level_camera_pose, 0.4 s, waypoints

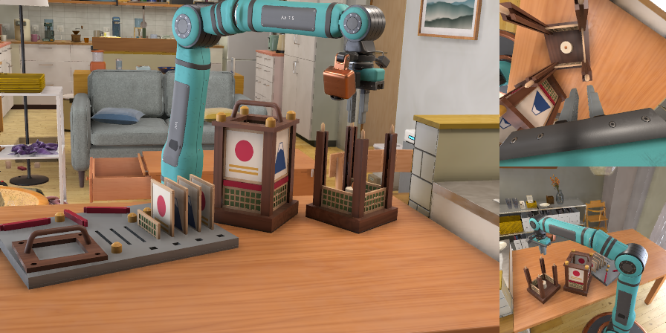R 267 234 1501, 1 100 0, 79 -1 -61, 18. Camera 519, 1 24 97, 100 -3 0
R567559625501600500579499439018

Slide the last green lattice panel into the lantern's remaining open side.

R531566606500600500597500474018
